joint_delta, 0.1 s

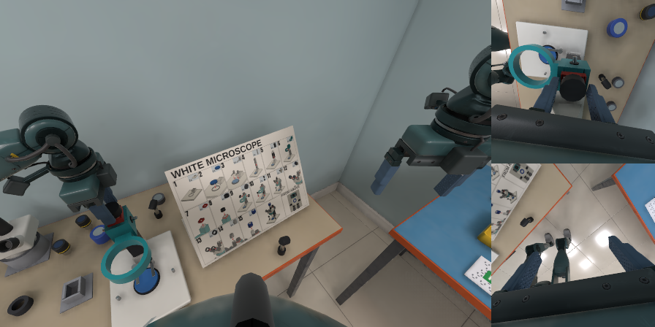R joints 85 69 -67 120 -81 107 -128, 369 -297 330, 0 1 -100, 0 -100 -1, 110. L joints 48 67 -43 121 -99 104 160, 374 313 235, 0 0 -100, 92 40 0, 46. Torso joints 455. Base. Camera 113 2 610, 75 2 -66, 2 -100 0

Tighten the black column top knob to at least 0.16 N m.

L500500500500500500496491
